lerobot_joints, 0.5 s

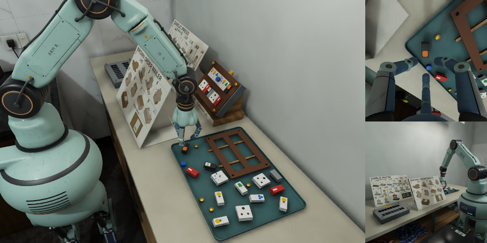R joints 100 40 106 8 35 48, -94 -487 97, 0 0 -100, -90 -43 0, 40, tips 0 -28 147, 24 14 147, -24 14 147. Torso joints 317. Base. Camera -795 -256 792, 73 -23 -64, -30 -95 0
{"j1.pos": 100.0, "j2.pos": 40.1, "j3.pos": 105.8, "j4.pos": 7.8, "j5.pos": 35.3, "j6.pos": 48.0, "grip.pos": 28, "thumb_x.pos": 0.0, "thumb_y.pos": -28.2, "thumb_z.pos": 146.6, "index_x.pos": 24.2, "index_y.pos": 13.8, "index_z.pos": 146.8, "middle_x.pos": -24.2, "middle_y.pos": 13.7, "middle_z.pos": 146.8, "t1.pos": 316.8, "forward.pos": 0.0, "left.pos": 0.0, "turn_left.pos": 0.0}

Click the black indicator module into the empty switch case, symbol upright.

{"j1.pos": 99.2, "j2.pos": 42.5, "j3.pos": 106.3, "j4.pos": 8.4, "j5.pos": 32.4, "j6.pos": 48.1, "grip.pos": 28, "thumb_x.pos": 0.0, "thumb_y.pos": -28.3, "thumb_z.pos": 146.6, "index_x.pos": 24.4, "index_y.pos": 14.0, "index_z.pos": 146.9, "middle_x.pos": -24.5, "middle_y.pos": 13.9, "middle_z.pos": 146.9, "t1.pos": 316.8, "forward.pos": -0.1, "left.pos": 0.0, "turn_left.pos": 0.0}
